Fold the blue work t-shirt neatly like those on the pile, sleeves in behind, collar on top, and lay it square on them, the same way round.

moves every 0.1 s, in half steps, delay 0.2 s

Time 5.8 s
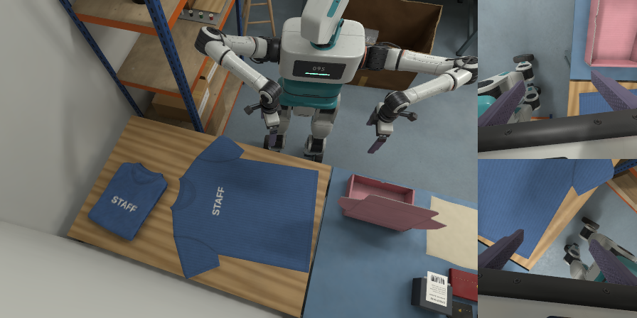C566 R513773403499600500480500598128e459695453 L625788399500600500487500401128e693721431

hold
B498500503
B492500514
B483500529
L503498505 B475499543
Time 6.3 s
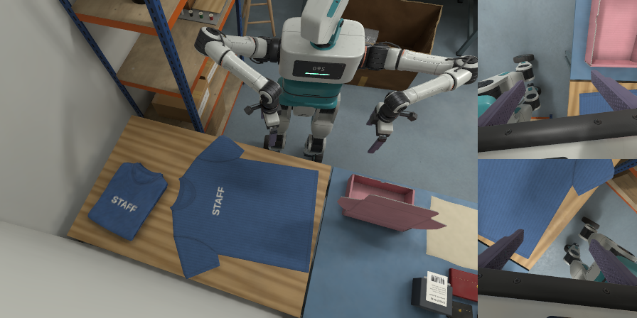C566 R514773403500600500479500598128e459695454 L626788400500600500487500401128e693721432

R504498502 B468498554
B463498563
L500500500500498500500 B460498568
R501498502 B459497571
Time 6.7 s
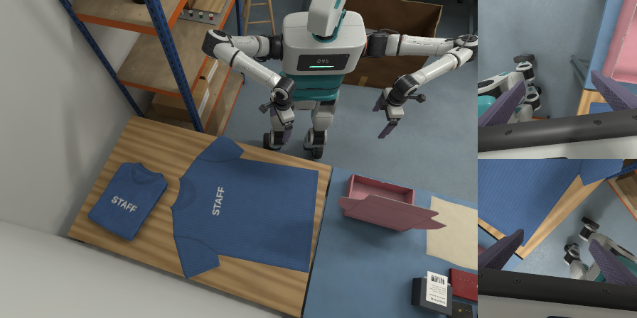C566 R528773408500600500465500594128e465695450 L639788421500600500502500400128e701721457

L501500502 B459497570
B462498566
B466498558
B472498548
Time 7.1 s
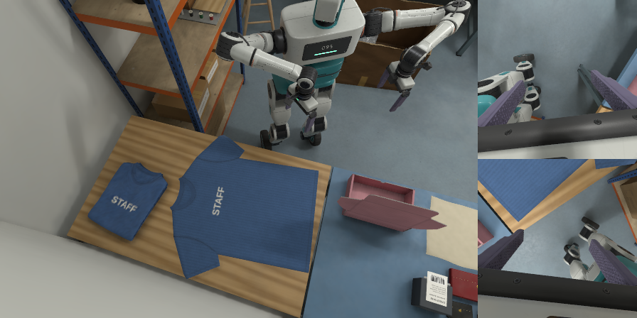C566 R548773419499600500446500584128e478695446 L654788456500600500524500403128e706721504

L498500497 B480499535
B489500521
R498502497
L500502496
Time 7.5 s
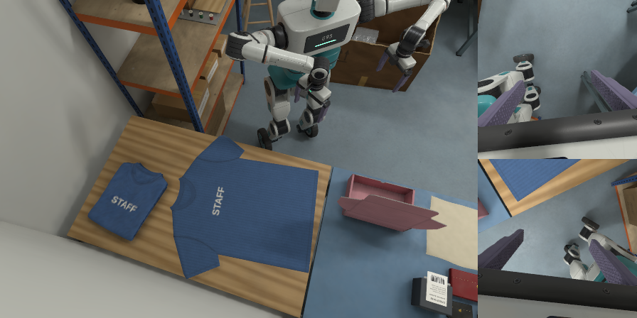C566 R559773428499600500435500576128e487695445 L659788478500600500537500407128e703721537

hold
L500500500500502500500
hold
hold
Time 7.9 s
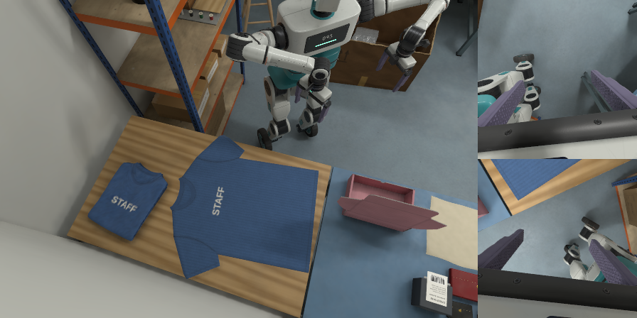C566 R559773427500600500435500576128e487695445 L659788478500600500537500407128e703721539

hold
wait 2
R495500496499502498500
R489500490499504494500
R484502486499508491500
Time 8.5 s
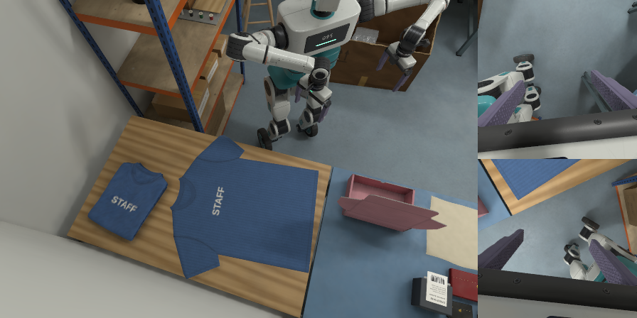C566 R559773427500600500435500576128e487695445 L659788478500600500536500407128e703721539

R479504482497510488500
R475504478496512486500
R472504477497512483500
R470508479498514478500e434536527
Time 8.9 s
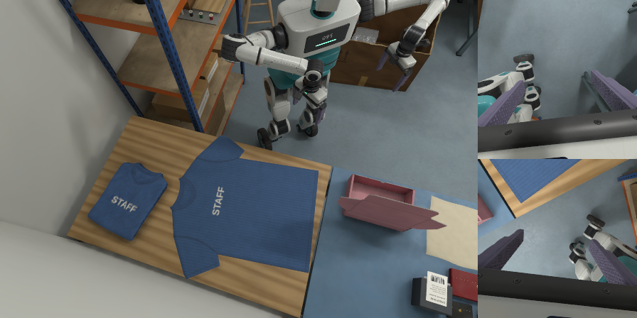C566 R556774424506600498439505579128e480698447 L659788478500600500536500407128e703721539

R471510480497516476500e429544533
R473512484497516473500e430556534
R480514487496514472500e432564538
R486516490497514469500e437572539
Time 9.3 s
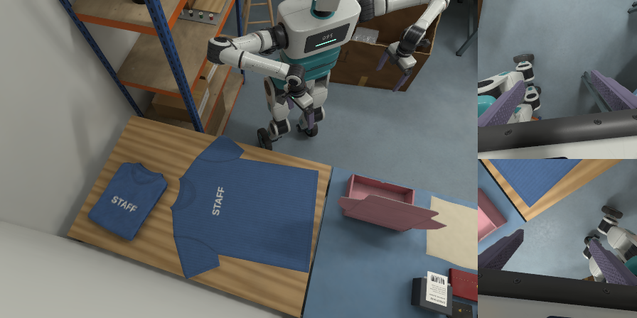C566 R550775420522597494450516585128e466706452 L659788478500600500536500407128e703721539

R492516495499514468500e443582540
R500512500498512466500e453590539
R511510503498512466500e461590539
R519506507498510466500
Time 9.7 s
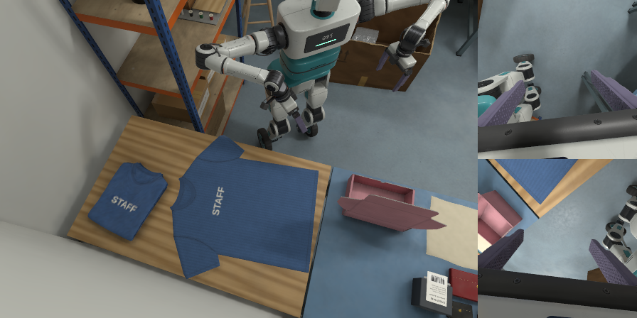C566 R546779417544589489465528589128e451723461 L659788478500600500536500407128e703721539

R525502510498508466500
R530498510499506468500e490586530
R532494510498504471500e494580528
R532488510498504471500e501574525
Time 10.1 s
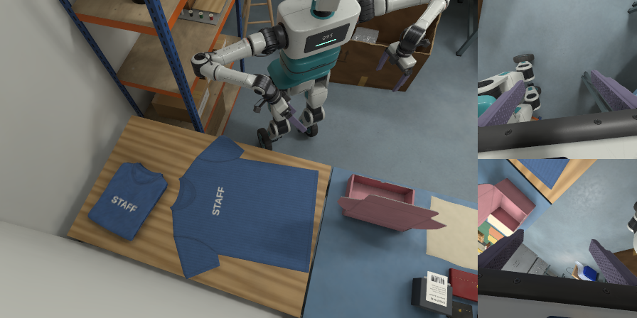C566 R549780418562577484479536591128e444743470 L659788478500600500536500407128e703721539

R528488511499502475500e503568524
R525486510498502478500e507554519
R521488508498502482500e508542514
R516492507500500488500e507530507
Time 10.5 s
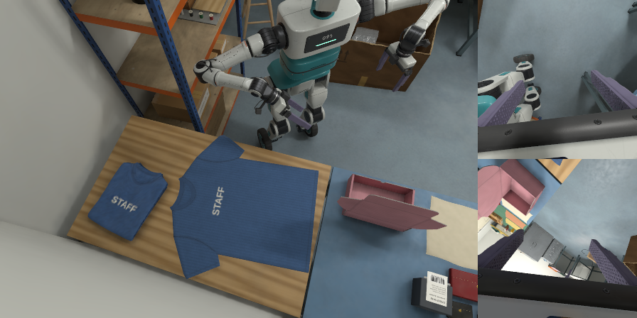C566 R557778421579558481492541591128e444760475 L659788478500600500536500407128e703721539

R509492504499500494500
hold
R500500500
hold
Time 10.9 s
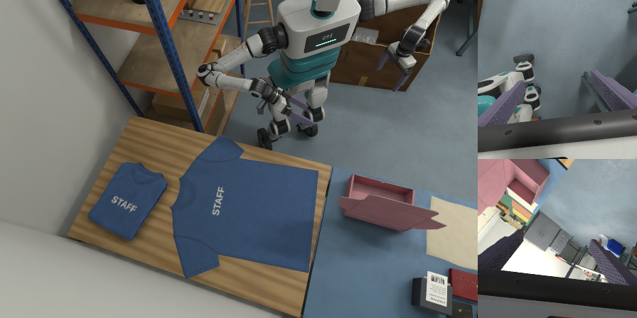C566 R560776422584550479497543590128e446766477 L659788478500600500536500407128e703721539

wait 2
R500502500
R501508497503502501500e503510498
R499516494506504501500e508520497
R499524491507504503500e511528495
